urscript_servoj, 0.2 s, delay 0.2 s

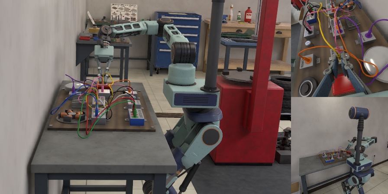R joints 89 76 89 114 144 -68 105, 408 -42 90, 2 69 -73, 100 -2 1, 11. Torso joints 305. Base. Camera 440 2002 548, -12 -96 -25, -99 11 5
servoj([1.5486, 1.3315, 1.5580, 1.9921, 2.5125, -1.1811, 1.8243])
rq_move(236)
set_torso([0.305])
set_base([0.000, 0.000, 0.0000])

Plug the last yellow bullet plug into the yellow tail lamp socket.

servoj([1.5439, 1.3343, 1.5503, 2.0101, 2.5065, -1.1563, 1.8316])
rq_move(246)
